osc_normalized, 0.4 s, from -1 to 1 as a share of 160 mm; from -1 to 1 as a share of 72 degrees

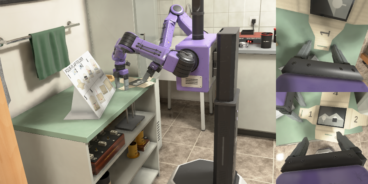R 391 -79 61, 57 0 -82, -1 -100 0, 94. L 538 2 12, 0 0 -100, -94 33 0, 69. Base. Camera -294 1541 626, 40 -85 -35, -91 -40 -8

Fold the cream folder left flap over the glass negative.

[0.000, 0.000, 0.000, 0.000, 0.000, 0.000, -1.00, 0.000, 0.000, 0.000, 0.000, 0.000, 0.000, -0.30, 0.000, 0.000, 0.000]
